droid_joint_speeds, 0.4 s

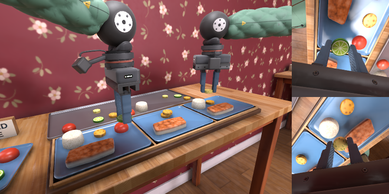R joints 128 69 -116 131 -74 89 -86, 554 -327 961, 1 0 -100, -57 -82 0, 29. L joints 128 30 -114 128 -66 69 -6, 535 11 955, 1 0 -100, 100 -5 1, 37. Torso joints 495. Camera 194 133 1115, 83 -46 -31, -50 -87 -5

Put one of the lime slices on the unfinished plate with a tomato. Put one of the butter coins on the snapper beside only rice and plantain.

[-0.02, 0.23, -0.09, 0.20, -0.15, 0.00, 0.00, 0.75, -0.11, -0.09, -0.10, 0.09, -0.20, -0.16, 0.18, 0.67, -0.001]
